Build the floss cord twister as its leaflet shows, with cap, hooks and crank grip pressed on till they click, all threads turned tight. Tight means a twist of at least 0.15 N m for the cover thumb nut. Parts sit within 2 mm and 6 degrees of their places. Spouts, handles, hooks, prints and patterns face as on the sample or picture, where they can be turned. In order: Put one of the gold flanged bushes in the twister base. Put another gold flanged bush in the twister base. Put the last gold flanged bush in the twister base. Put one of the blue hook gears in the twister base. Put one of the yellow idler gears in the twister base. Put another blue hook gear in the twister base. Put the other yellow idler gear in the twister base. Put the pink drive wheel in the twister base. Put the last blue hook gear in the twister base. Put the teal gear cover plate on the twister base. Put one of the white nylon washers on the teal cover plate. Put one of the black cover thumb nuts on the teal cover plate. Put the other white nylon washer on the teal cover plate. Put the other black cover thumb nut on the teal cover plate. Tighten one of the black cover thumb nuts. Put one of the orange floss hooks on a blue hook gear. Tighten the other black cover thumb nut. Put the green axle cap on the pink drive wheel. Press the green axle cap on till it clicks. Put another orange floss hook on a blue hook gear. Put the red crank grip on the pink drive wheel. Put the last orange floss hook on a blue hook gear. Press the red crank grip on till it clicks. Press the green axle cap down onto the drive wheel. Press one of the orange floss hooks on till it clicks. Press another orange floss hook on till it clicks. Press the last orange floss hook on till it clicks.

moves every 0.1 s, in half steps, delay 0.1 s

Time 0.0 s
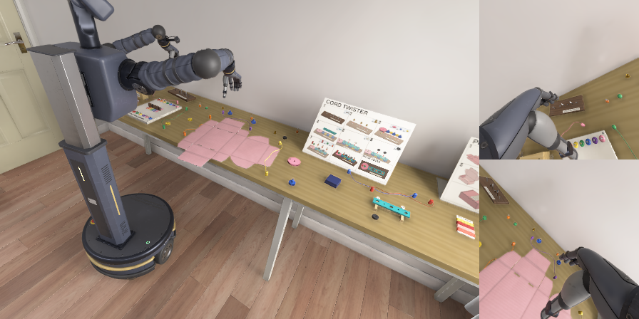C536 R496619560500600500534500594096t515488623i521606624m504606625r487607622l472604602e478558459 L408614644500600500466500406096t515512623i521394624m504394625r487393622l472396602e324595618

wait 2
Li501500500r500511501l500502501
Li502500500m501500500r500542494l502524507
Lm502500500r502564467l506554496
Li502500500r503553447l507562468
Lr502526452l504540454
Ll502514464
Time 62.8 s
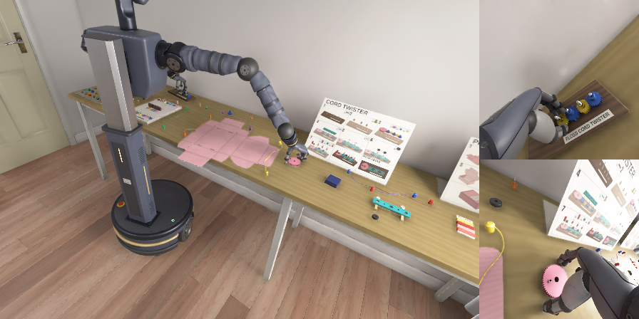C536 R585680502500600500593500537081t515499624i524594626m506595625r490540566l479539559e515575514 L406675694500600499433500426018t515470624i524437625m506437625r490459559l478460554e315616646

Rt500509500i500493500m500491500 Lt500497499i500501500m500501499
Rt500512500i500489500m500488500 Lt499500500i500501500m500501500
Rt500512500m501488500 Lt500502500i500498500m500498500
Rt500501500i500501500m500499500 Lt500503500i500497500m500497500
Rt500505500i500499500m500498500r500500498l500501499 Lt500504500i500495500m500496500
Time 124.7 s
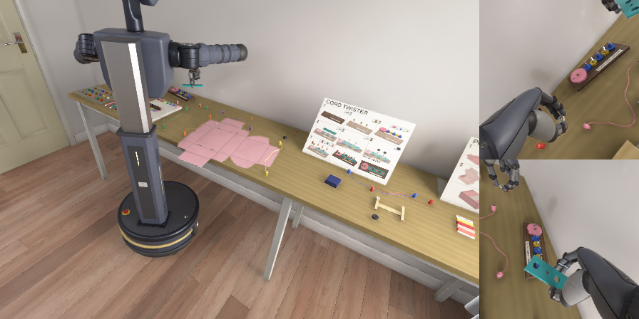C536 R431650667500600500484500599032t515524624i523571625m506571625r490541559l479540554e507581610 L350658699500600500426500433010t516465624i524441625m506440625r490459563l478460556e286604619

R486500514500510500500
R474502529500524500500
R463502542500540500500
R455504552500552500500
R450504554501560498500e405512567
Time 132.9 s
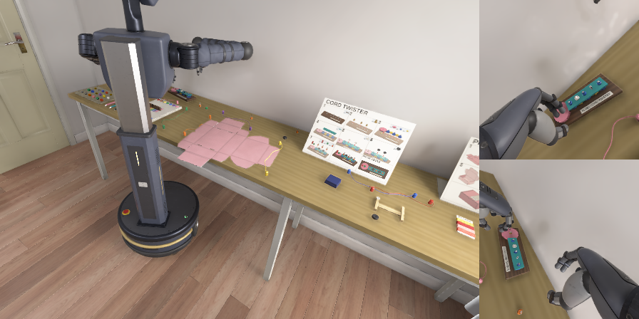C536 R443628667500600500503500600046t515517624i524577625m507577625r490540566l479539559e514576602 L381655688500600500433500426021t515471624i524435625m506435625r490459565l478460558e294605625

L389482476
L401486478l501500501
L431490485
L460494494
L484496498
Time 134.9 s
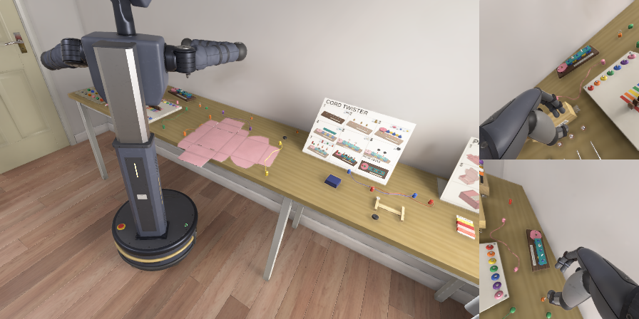C536 R424628645500600500488500599046t515517624i524577625m507577625r490540566l479539559e504576593 L335651647500600500445500416021t515471624i524435625m506435625r490460566l479461560e269601567

L499498497 B445498543
B442498545
R500498496 B439497547
R501500498 B436497551
B433497552
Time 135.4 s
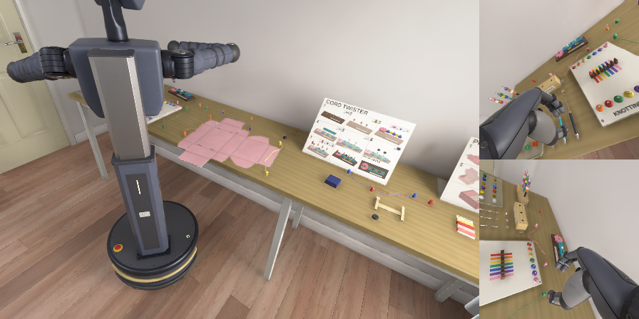C536 R406628618500600500471500596046t515517624i524577625m507577625r490540566l479539559e494576580 L318651605500600500461500408021t515471624i524435625m506435625r490460566l479461560e267601514

B431496553
B429496556
B427496556
B425496556
B424496558
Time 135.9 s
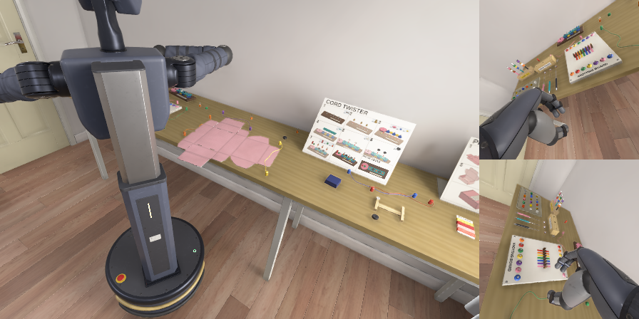C536 R392628582500600500452500588046t515517624i524577625m507577625r490540566l479539559e486576563 L309651550500600500480500402021t515471624i524435625m506435625r490460566l479461560e277601451

B424496559
B424495559
L500500500 B424495559
B425495557
B425496556
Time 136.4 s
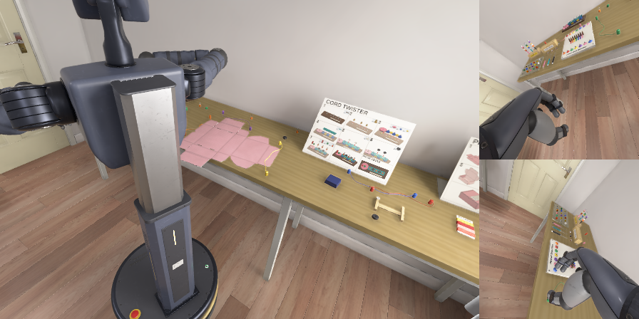C536 R385628540500600500433500575046t515517624i524577625m507577625r490540566l479539559e481576543 L311651491500600500503500400021t515471624i524435625m506435625r490460566l479461560e303601388

B426496556
B428496555
B431496554
B433496552
B435496550
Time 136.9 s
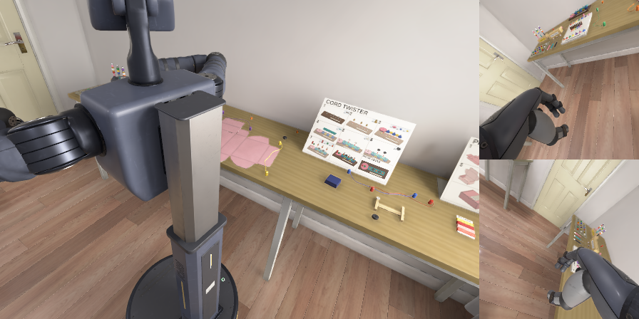C536 R388628502500600500419500559046t515517624i524577625m507577625r490540566l479539559e481576524 L326651438500600500523500403021t515471624i524435625m506435625r490460566l479461560e339601335

B437496547
B441497543
L501500503 B445497540
B449497538
B452498535
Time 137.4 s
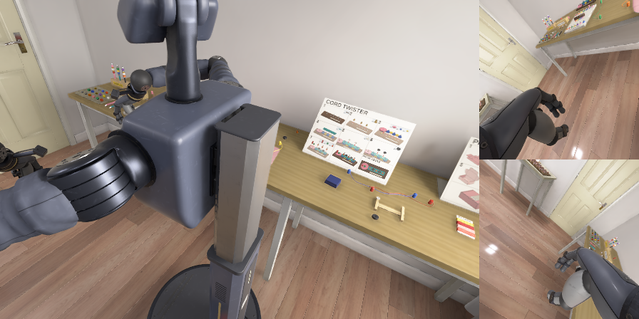C536 R396628471500600500410500544046t515517624i524577625m507577625r490540566l479539559e483576508 L346650397500600500540500408021t515471624i524435625m506435625r490460566l479461560e376601298

B456498530
R501500503 B461499526
R501500503 B466499523
L499500504 B471499519
B476499516
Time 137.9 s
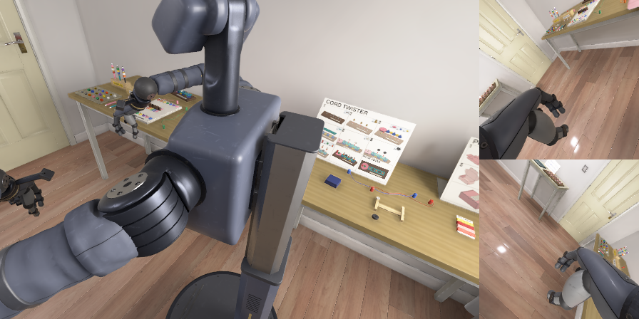C536 R404628452500600500406500534046t515517624i524577625m507577625r490540566l479539559e487576499 L362650373500600500550500413021t515471624i524435625m506435625r490460566l479461560e403601278

R499502502 B481499511
B486500508
B491500505
hold
B499500500
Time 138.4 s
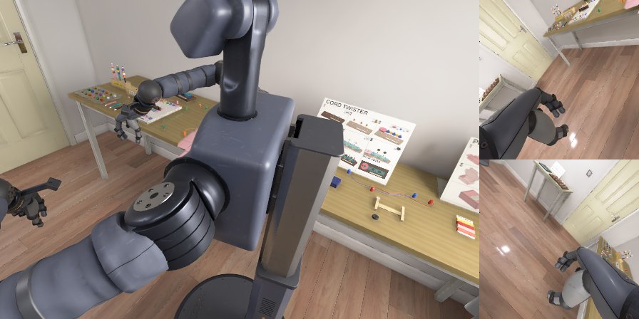C536 R409628447500600500405500532046t515517624i524577625m507577625r490540566l479539559e490576496 L368650368500600500552500414021t515471624i524435625m506435625r490460566l479461560e411601273

L497502501 B500500496
B500500490
B500500483
R502498501 B500500476
L501500503 B500500471
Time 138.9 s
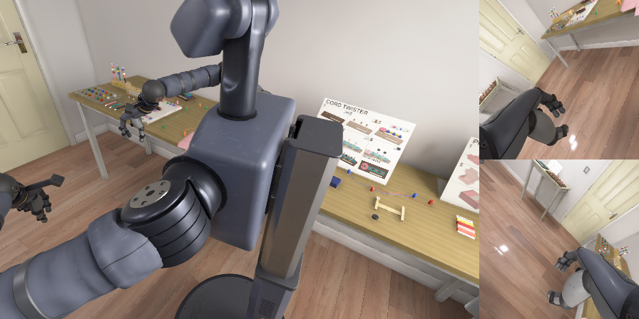C536 R413628452500600500407500537046t515517624i524577625m507577625r490540566l479539559e497576497 L369650375500600500548500412021t515471624i524435625m506435625r490460566l479461560e407601278

R501500503 B500500466
L499500502 B500500461
B500500455
B500500451
B500500447
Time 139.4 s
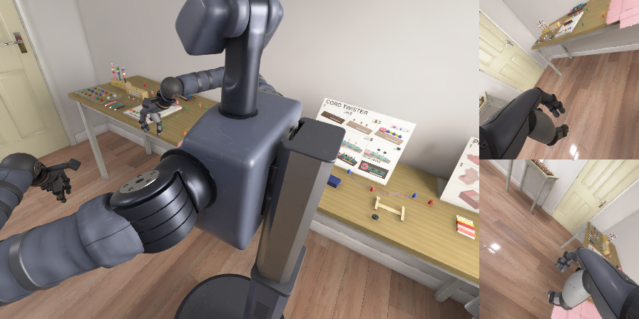C536 R428628467500600500414500550046t515517624i524577625m507577625r490540566l479539559e518576499 L373651397500600500534500406021t515471624i524435625m506435625r490460566l479461560e396601296

B500500442
B500500438
R502500501 L502500501 B500500434
B500500431
B499500427
